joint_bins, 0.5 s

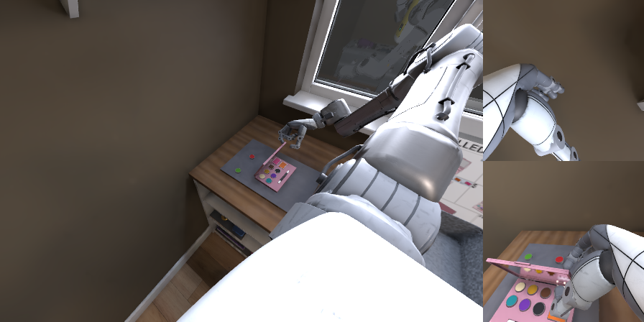R joints 6 106 -71 91 24 52 92, 375 -582 928, -7 67 -74, 99 10 0, 15, tips 16 29 122, 18 73 123, 7 47 80, -11 44 71. L joints -2 69 55 141 -120 89 -52, 451 424 1299, 89 -39 -23, -35 -92 18, 104, tips 9 10 133, 25 -112 135, 6 -113 135, -11 -113 131. Torso joints 756. Base. Head -44 48. Camera 109 -55 1452, 48 -46 -75, -69 -72 0

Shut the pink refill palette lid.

108 137 117 151 159 115 69 36 128 128 128 128 128 128 128 128 128 128 128 128 128 128 128 128 128 128 128 255 128 128 128 128 128 128 128 128 128 128 128 128 128 128 128 128 128 128
